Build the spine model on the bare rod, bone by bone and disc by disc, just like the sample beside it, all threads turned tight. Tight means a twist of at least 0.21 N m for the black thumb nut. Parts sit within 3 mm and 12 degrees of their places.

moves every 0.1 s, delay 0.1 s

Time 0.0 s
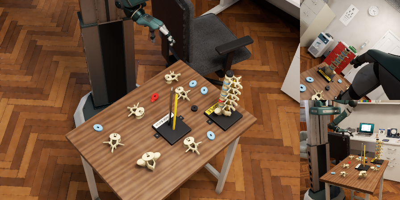C551 R514789564539588473568453443096t515488623i521606624m504606625e522692552

hold
Rm500498500
Ri498500500m500481499
Ri496500500m500456485
Ri495500500m501445462
Rm502459456
Ri498500500m502482469
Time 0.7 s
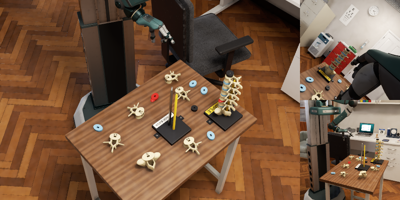C551 R514789564539588473568453443076t515488623i517605624m505553600e522692552

hold
Rm500498493
Rt500501500i499499500m500500495
R497498495501503499500t500511501i499489501
R492494488503508498500t500514501
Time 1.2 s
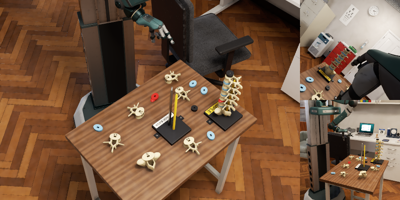C551 R514788564539588473567453443070t515489623i515604624m506543575e522692552

R485489476506515496500t500515501i500486501
R478483464509522494500t500513500i500487500
R472479455510527491500t500506501i501493501
R468477450510529490500t501520499i502480499m500500497
R467477449509529489500t500508500i500493500m500500499
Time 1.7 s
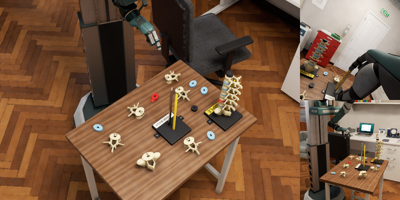C551 R504781547538588472536458417041t515508625i515585626m506544574e508683537

R467476450508528488500t501521497i501480497m500500498
R467476450508526488500t499493500i499508500m500500502
R466477450507525488500
R465477450506524488500i499513501
R465476451505522488500
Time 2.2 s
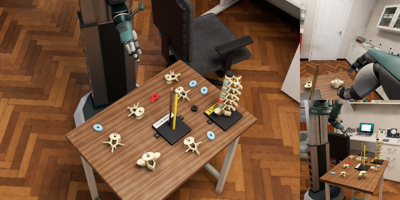C551 R488768520543584466484470406033t515514625i515580625m506544574e481658525

R464474454504519490500
R462472458503517494500
R459471462503514498500
R459471467503511500500
R465475474503509501500
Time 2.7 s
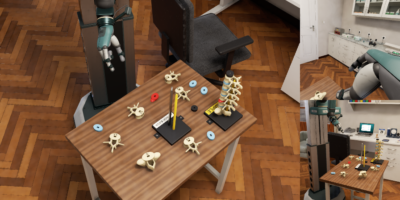C551 R468754496541581458452480415037t515511625i515583626m506544575e460633532

R474482482502506501500
R485490490501503501500
hold
hold
hold
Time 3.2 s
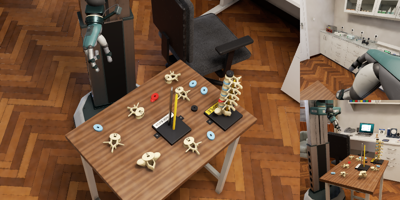C551 R459747490537582457446482418037t515511625i515583626m506544575e453622540

B500500499
B500500493
B500500482
B500500469
R498500500 B500500458
B500500448
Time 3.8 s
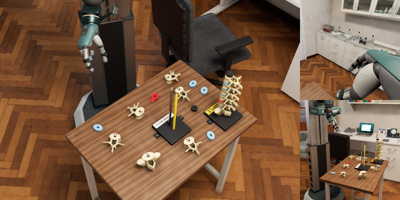C551 R453747490535583456442482421037t515511625i515583626m506544575e449623540

R499500500500500500500 B500500439
B500500431
B500500426
R499500500 B500500423
B500500421
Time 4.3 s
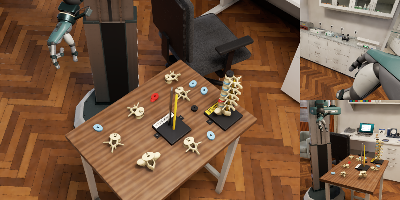C551 R423747493523583449425482436037t515511625i515583626m506544575e431623542

B500500421
B500500423
B500500427
B500500433
B500500441
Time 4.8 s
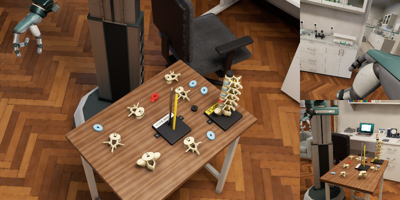C551 R389747506508583444410482460037t515511625i515583626m506544575e410623551

B500500451
R501500500 B500500461
B500500473
B500500485
R501500499 B504500495
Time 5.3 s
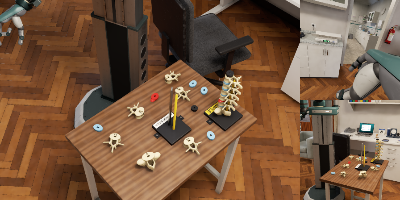C551 R371747518499583444405482476037t515511625i515583626m506544575e400623559

B515500500
B529500501
B536500501
B532500500
B518500500
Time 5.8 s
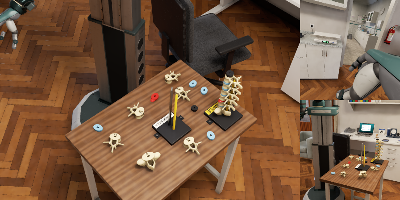C551 R365747509498582443405482476037t515511625i515583626m506544575e395623550

R502497505 B505500503
B498500510
B498500520
B500500529
R500501497 B501500537
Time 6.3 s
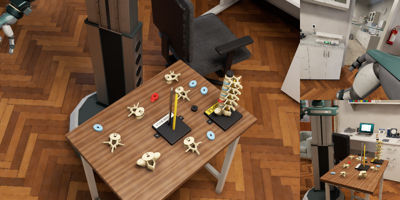C551 R367747503500582443406482473037t515511625i515583626m506544575e396623544

B500500544
B500500552
R501500501 B500500558
B500500565
B500500570
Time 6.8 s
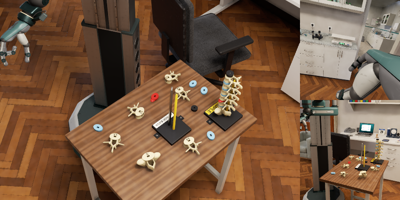C551 R385747491509582444411482458037t515511625i515583626m506544575e405623537

R501499500 B500500575
R501499501500500500500 B500500578
B500500581
B500500583
B500500585
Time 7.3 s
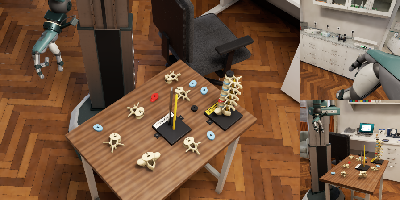C551 R419747479525583449426482435037t515511625i515583626m506544575e426623529

R501500500 B500500585
B500500584
B500500582
B500500579
B500500575
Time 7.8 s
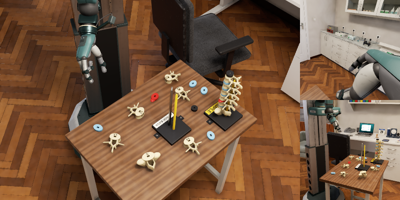C551 R459747477539583459450482415037t515511625i515583626m506544575e450623527

B500500571
B500500566
R499500500 B500500560
B500500553
B500500546
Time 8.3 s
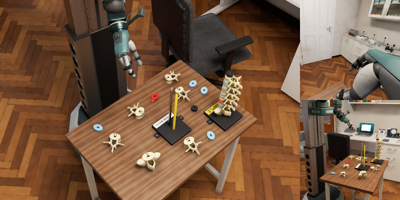C551 R491747485548583470473482405037t515511625i515583626m506544575e470623531

B500500538
B500500530
B500500521
B500500513
R499500499
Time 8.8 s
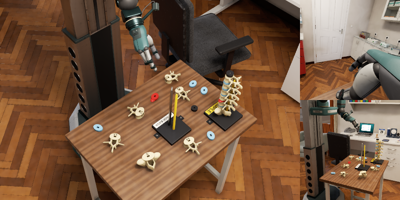C551 R507747493552583477486482403037t515511625i515583626m506544575e480623535

hold
hold
hold
hold
hold
R500502500
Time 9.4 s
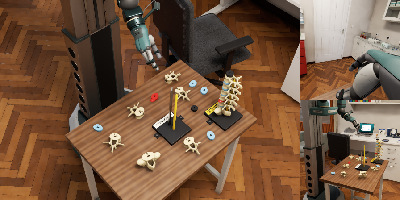C551 R507747493552583477486482403037t515511625i515583626m506544575e480623535

R500506500e500506500
R500511500e500511501
R500514500e499514501
R500517500e499517501
R500520500e500521500
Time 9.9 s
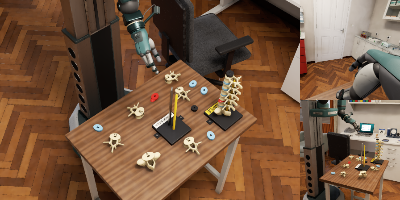C551 R507752493552583477486482403037t515511625i515583626m506544575e480627535

R500524500e501524498
R500527500e502527495
R500524500e501524497
R499521500e500521500
R499520500e499520501
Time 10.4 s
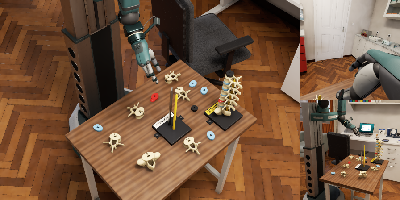C551 R507765493552583477486482403037t515511625i515583626m506544575e481640534

R500521500e500521501
R500521500e500521501
R500522500e500521500
R500522500e500522499
R500521500e500521500
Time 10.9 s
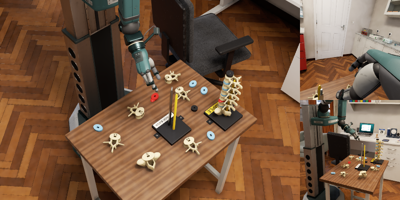C551 R507777493552583477486482403037t515511625i515583626m506544575e480651534

R500521500e500521500
R499521500e500521500
R499520500e500520500
R500520500e500520501
R500521500e500521500
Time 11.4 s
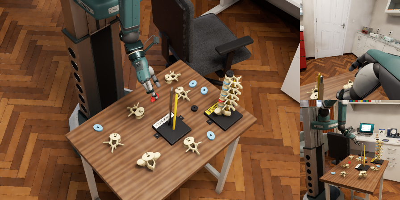C551 R507788493552583477486482403037t515511625i515583626m506544575e481662534

R500521500e500521500
R500520500e500520501
R500521500e500521500
R500521500e500521500
R500521500e500521500
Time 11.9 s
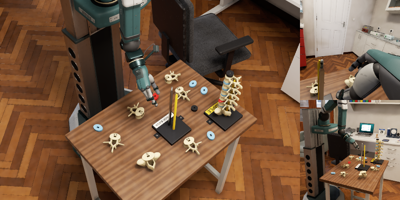C551 R507799493552583477486482403037t515511625i515583626m506544575e481673534

R500521500e500521500
R499521500e500521500
R500521500e500521500
R500520500e500520500
R500520500e500520500
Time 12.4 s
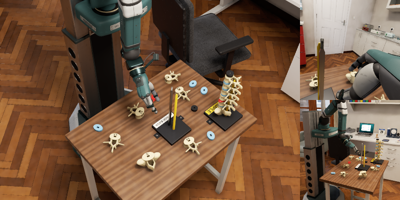C551 R507810493552583477486482403037t515511625i515583626m506544575e481685534

R500520500e500520500
R500520500e500520501
R500521500e500521500
R499521500e500521500
R500520500e500520501
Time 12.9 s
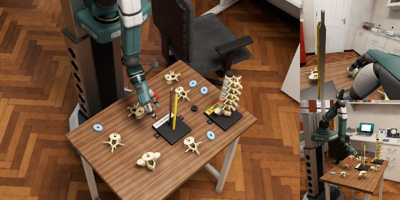C551 R507821493552583477486482403037t515511625i515583626m506544575e481696534

R500518500e499518503
R500514500e498514505
R500510500e498510503
R500506500e499506501
hold
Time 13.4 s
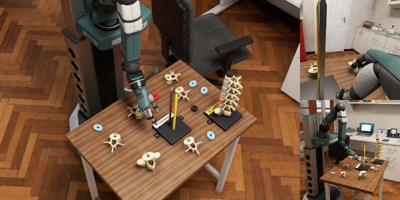C551 R507829493552583477486482403037t515511625i515583626m506544575e480704535

hold
R500499500501500500500
R500495498505500503500
R500489496510499506500
R501479494517498510500
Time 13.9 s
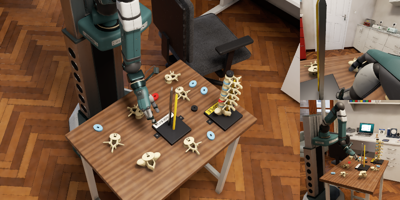C551 R507828492549585482487486402037t515511625i515583626m506544575e479702537

R502472493524498513500
R502466491528497515500
R501466491531496516500
R501465491533496516500
R501464490535496516500
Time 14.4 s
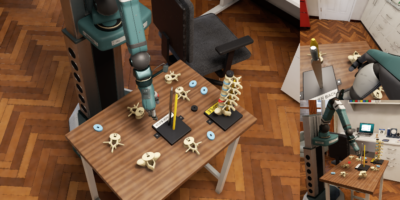C551 R507812490527593526490529405037t515511625i515583626m506544575e471687554

R501465490535495515500
R501469491533495514500
R501476493527496511500
R500484496520497507500
R500492498512498504500
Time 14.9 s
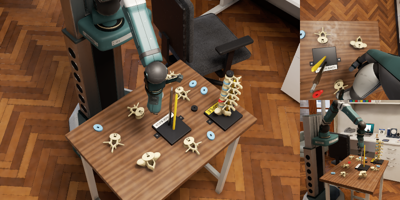C551 R507795487503569572484572432037t515511625i515583626m506544575e476696544

hold
hold
hold
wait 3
R500501500
hold
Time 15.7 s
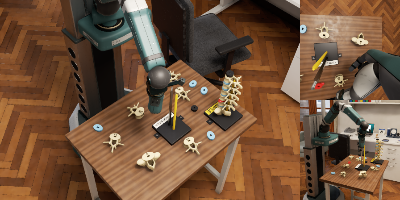C551 R507793487500564577483576437037t515511625i515583626m506544575e477700540

hold
R500501499499501500500
R498505495495503499500
R496510490490506497500
R493520482481510494500
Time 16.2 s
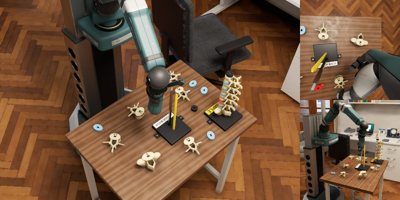C551 R507795486502566575482574435037t515511625i515583626m506544575e477699540

R491529475474514491500
R489535470469517488500
R488538468466519486500
R488541467465518485500
R488542467465517484500
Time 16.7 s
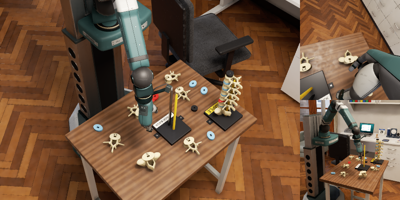C551 R503813469534590527471538412037t515511625i515583626m506544575e471696542

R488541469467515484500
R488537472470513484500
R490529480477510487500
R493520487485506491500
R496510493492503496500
